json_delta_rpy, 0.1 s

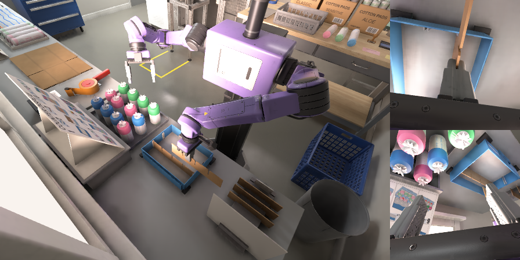R 374 -334 277, 37 37 -85, -71 70 0, 94. L 497 34 139, 7 2 -100, 100 -6 6, 2. Base. Camera 829 268 808, -53 -35 -77, -59 81 5

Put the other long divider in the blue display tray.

{"left": {"position": {"x": -11.4, "y": -20.9, "z": 0.3}, "rotation": {"roll": 0.4, "pitch": 0.5, "yaw": 0.0}, "grip": 0.00}}
